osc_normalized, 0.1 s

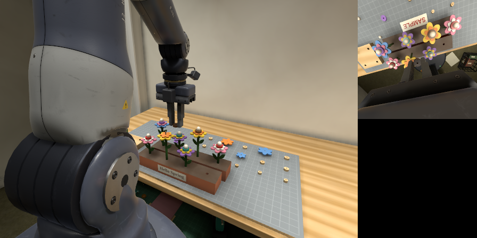R 402 74 193, 0 -1 -100, -1 -100 1, 20. Base. Camera -31 -192 421, 79 47 -39, 50 -86 -1

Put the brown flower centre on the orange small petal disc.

[-0.007, 0.049, -0.002, 0.000, 0.000, 0.000, 0.74, 0.000, 0.000, 0.000]
